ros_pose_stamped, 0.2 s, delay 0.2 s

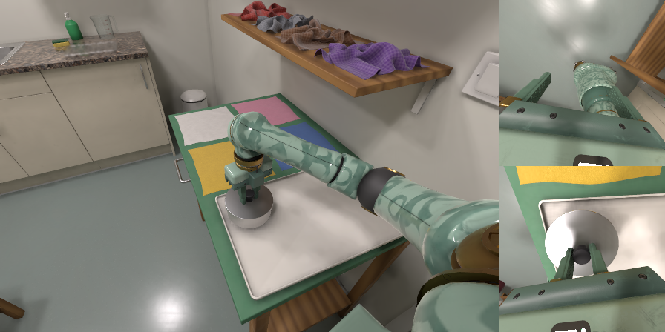R 486 -271 893, -1 0 -100, -2 -100 0, 28. L 321 218 914, 1 -1 -100, 0 -100 1, 110. Base. Head -33 42. Camera 138 -46 1378, 62 -40 -67, -54 -84 0
right_pose: {position: {x: 0.4863, y: -0.2708, z: 0.8927}, orientation: {x: -1.000, y: 0.008, z: 0.004, w: 0.001}}
right_gripper: {position: 0.0285}
left_pose: {position: {x: 0.3208, y: 0.2177, z: 0.9140}, orientation: {x: 1.000, y: -0.001, z: 0.003, w: 0.005}}
left_gripper: {position: 0.1100}
base: {forward: 0.0000, left: 0.0000, turn_left: 0.000}
head: {pan: -0.575, tilt: 0.734}

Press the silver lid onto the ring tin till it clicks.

right_pose: {position: {x: 0.4850, y: -0.2706, z: 0.8872}, orientation: {x: -1.000, y: 0.007, z: 0.004, w: 0.001}}
right_gripper: {position: 0.0000}
left_pose: {position: {x: 0.3205, y: 0.2177, z: 0.9137}, orientation: {x: 1.000, y: -0.001, z: 0.003, w: 0.005}}
